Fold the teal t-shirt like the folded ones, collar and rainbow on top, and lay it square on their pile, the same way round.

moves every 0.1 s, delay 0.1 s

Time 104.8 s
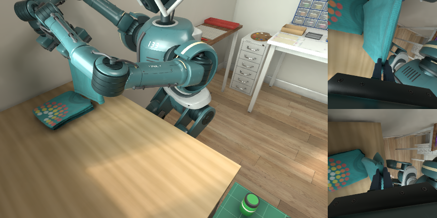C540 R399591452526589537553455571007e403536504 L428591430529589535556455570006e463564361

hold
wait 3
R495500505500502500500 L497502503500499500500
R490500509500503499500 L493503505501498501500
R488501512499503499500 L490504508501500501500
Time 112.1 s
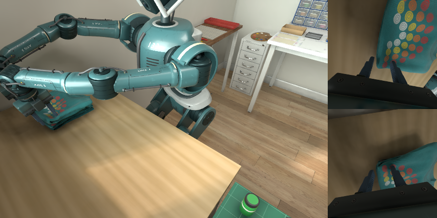C540 R354634421511598514563482575046e393568472 L384636397512598513563482576046e452582380

R495493494496500503500 L494493494497500503500
R495490494496500503500 L495490494496500503500
R495487494496500503500 L496487495496500503500
R496483495496500503500 L496483496496500503500
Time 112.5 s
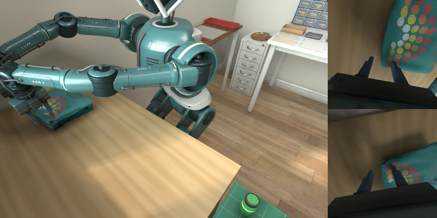C540 R352631419507599509564489576050e393567473 L381633395507599509564488576050e452580381

R497480496496500503500 L497480496496500503500
R498477498497500503500 L498477499496500503500e504483497
R500477499497500503500 L500476499497500503500
R500484500 L500484499498500502500
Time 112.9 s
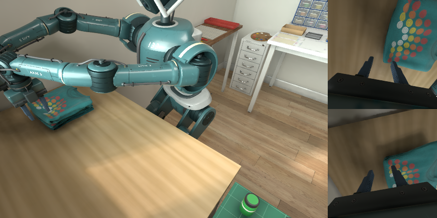C540 R351624417503600503564496576050e394562475 L380625393503600503564496577050e453574380

hold
R500500500
hold
R501499500500500500540 L502498500500500500540
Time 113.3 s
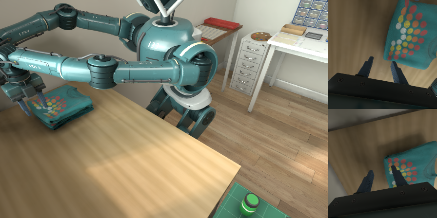C540 R351619417501600502564498577050e394560477 L380621393501600501564498577050e453572379

R505492500499500500540 L507492498499500501540
R510484499498500501540 L514484496499500501540
R515477499499500501540 L520478495499500501540
R517476498500500500537 L523476495500500500540
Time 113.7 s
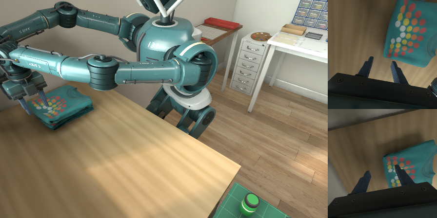C540 R353616417500600500564500577073e394557479 L383618392500600500564500577050e455569374

R519476497500500500500 L525476494500500500540
R521478497 L527477493500500500540e519484475
R524480496 L530480492500500500537
R526484495 L532483491
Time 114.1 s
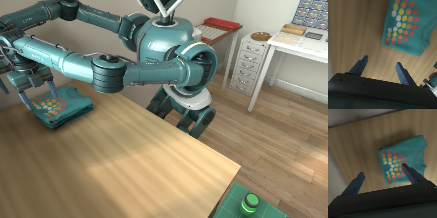C540 R360606416499600500564500577109e396551482 L393608390499600500564501577082e463563363

R528486494 L534486489
R529487493 L535486489
R531487492 L537487488
R532488491 L538487488e529493477
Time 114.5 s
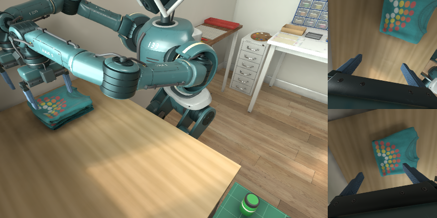C540 R372600413499600500564500577110e399546483 L407601385499600500564501577110e473560351

R533489491 L539489487e531493478
R534490490 L539490486
R535491489 L539491485
R535492489e511488493 L538492486
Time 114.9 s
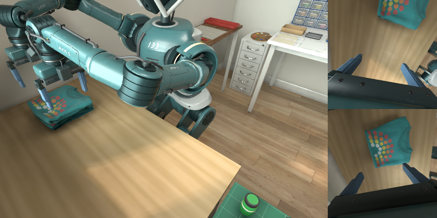C540 R384595409499600500564500577110e402541482 L421597380499600500564501577110e486558341

R534494489e511489492 L537493486
R533495489e511490491 L537494486
R532497489 L535496486
R531497489 L533497487
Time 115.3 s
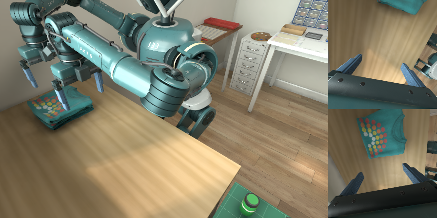C540 R400592404499600500564500577110e406536479 L438593373499600500564501577110e499558334

R529499490500501499500 L530498488e532498492
R525499491 L527499489e531495495
R515500495 L516500494e519496498
R505500498 L506501498e506498500
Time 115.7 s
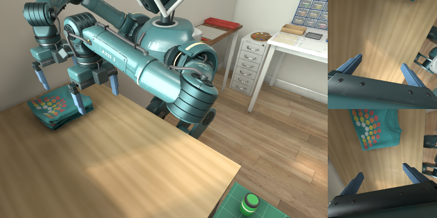C540 R412591400500600500564500577110e410534474 L451592368499600500564500577110e513558330

hold
hold
hold
hold
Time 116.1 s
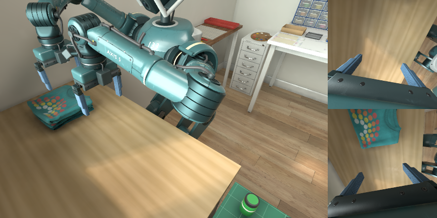C540 R413591399500600500564500577110e410534474 L452592368500600500564500577110e515558330

hold
hold
hold
hold
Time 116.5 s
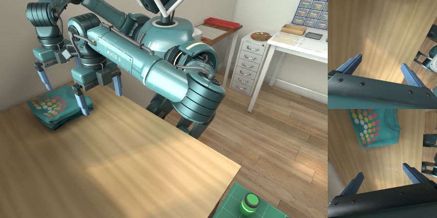C540 R413591399500600500564500577110e410534474 L452592368500600500564500577110e515558330

hold
hold
